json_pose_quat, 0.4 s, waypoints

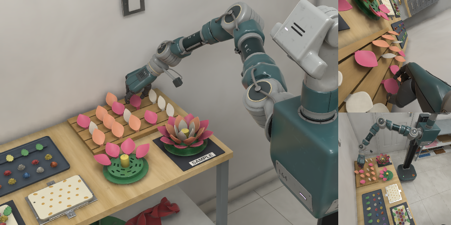R 208 -773 52, 9 -44 -89, 99 15 3, 27, tips 15 18 124, 15 75 125, 6 45 64, -10 41 58, -21 41 52. Base. Camera 659 681 1035, -30 -76 -57, -91 40 -5
{"arm": {"position": [0.208, -0.773, 0.052], "rotation": [0.183, 0.636, 0.737, -0.139], "gripper": 0.027, "thumb": [0.015, 0.018, 0.124], "index": [0.015, 0.075, 0.125], "middle": [0.006, 0.045, 0.064], "ring": [-0.010, 0.041, 0.058], "little": [-0.021, 0.041, 0.052]}, "base": [0.000, 0.000, 0.000]}

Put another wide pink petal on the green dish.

{"arm": {"position": [0.207, -0.774, 0.054], "rotation": [0.177, 0.637, 0.738, -0.132], "gripper": 0.012, "thumb": [0.016, 0.025, 0.123], "index": [0.016, 0.068, 0.124], "ring": [-0.011, 0.042, 0.057]}}
